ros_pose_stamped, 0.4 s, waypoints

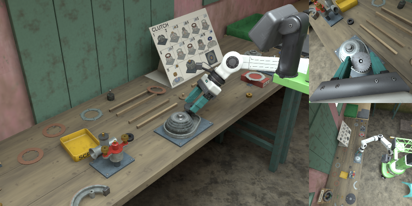R 852 18 912, 37 57 -73, 84 -55 -1, 57. Base. Camera 158 917 1625, 60 -60 -53, -71 -70 -2
pose: {position: {x: 0.8520, y: 0.0183, z: 0.9119}, orientation: {x: -0.820, y: -0.442, z: -0.319, w: 0.175}}
gripper: {position: 0.0565}
base: {forward: 0.0000, left: 0.0000, turn_left: 0.000}

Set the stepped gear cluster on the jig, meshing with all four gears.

pose: {position: {x: 0.8519, y: 0.0181, z: 0.9022}, orientation: {x: -0.820, y: -0.442, z: -0.319, w: 0.176}}
gripper: {position: 0.0466}
